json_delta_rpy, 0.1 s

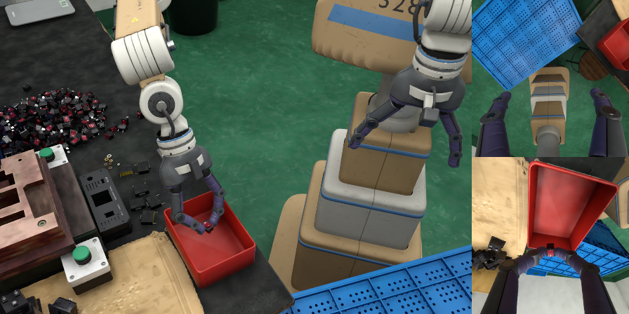R 449 -321 109, 25 35 -90, -82 57 -1, 11, tips 0 -14 146, 0 14 146. L 346 -26 270, 0 0 -100, 0 -100 0, 126, tips 0 75 146, 0 -74 147. Camera 877 -145 726, -68 -19 -70, -27 96 0

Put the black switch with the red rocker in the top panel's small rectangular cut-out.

{"right": {"position": {"x": -0.7, "y": -10.2, "z": 3.0}, "rotation": {"roll": -0.3, "pitch": -0.5, "yaw": -6.5}, "grip": 0.00}}
